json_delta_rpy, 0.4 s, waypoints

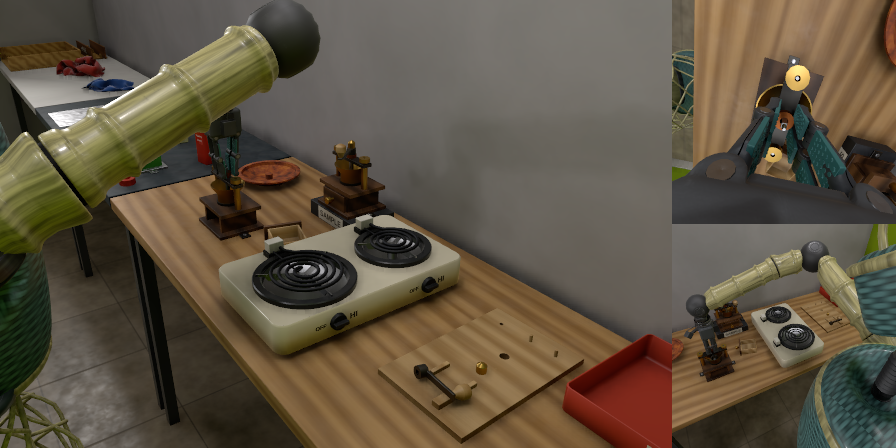R 683 213 156, 1 2 -100, 99 -11 1, 20. Base. Camera 22 -1004 667, 57 69 -44, 77 -64 -1

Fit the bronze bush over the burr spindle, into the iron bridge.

{"arm": {"position": {"x": 0.2, "y": -0.5, "z": -6.2}, "rotation": {"roll": -0.6, "pitch": 0.1, "yaw": 0.4}, "grip": 0.00}, "base": {"forward": 0.6, "left": 0.0, "turn_left": 0.0}}
